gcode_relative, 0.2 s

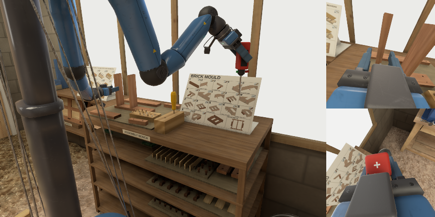R 576 -349 385, 54 -45 -71, -64 -77 0, 46. L 447 530 161, 96 27 0, 27 -96 -1, 50. Base. Camera -261 -782 455, 63 72 -30, 74 -67 -3

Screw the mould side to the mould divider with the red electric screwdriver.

T1 G91 G1 X0.0 Y0.0 Z0.0 A0.0 B0.0 C0.0 S36.5
T2 G91 G1 X23.5 Y5.6 Z-0.6
